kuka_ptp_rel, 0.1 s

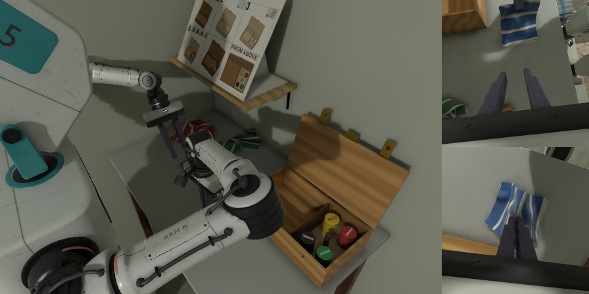R joints 106 17 -110 102 -77 72 -107, 407 -30 99, 0 0 -100, -13 99 0, 5. L joints 112 61 -114 107 123 -64 -54, 439 190 160, 0 -50 -87, -100 -1 0, 35. Torso joints 322. Base. Camera 143 -538 818, 41 65 -64, 82 -58 -5

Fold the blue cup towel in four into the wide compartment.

R: PTP_REL {A1 0.77, A2 0.22, A3 0.85, A4 -0.04, A5 0.91, A6 1.02, A7 -0.24}
R: GRIP(6.8)
